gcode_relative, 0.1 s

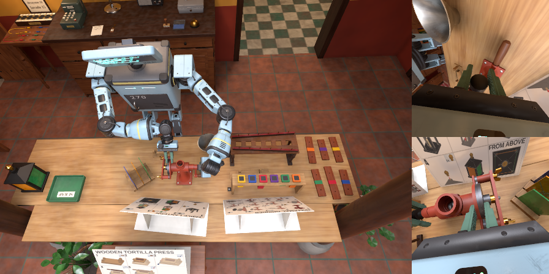R 468 150 204, 58 0 -81, 0 -100 0, 19. L 482 331 144, -39 -31 -86, 91 0 -41, 35. Base. Camera 1060 431 1454, -51 -5 -86, -1 100 -5

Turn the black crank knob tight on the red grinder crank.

T1 G91 G1 X0.0 Y0.0 Z0.0 A0.0 B0.0 C0.0 S0.0
T2 G91 G1 X-6.4 Y-0.2 Z0.2 A0.0 B0.0 C0.0 S32.5
